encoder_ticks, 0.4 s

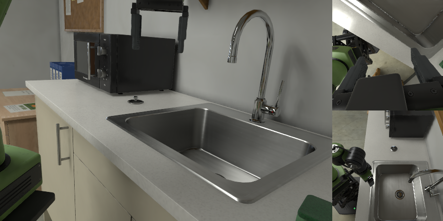R joints 67 17 0 76 -13 87 -54, 185 -346 411, 1 0 -100, 0 -100 0, 89. Torso joints 179. Camera -378 -429 419, 96 9 -26, 12 -99 7
2815,2236,2049,2916,1904,3036,1429,89,179

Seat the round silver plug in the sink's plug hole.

2765,2222,2148,2979,1957,2941,1555,78,179
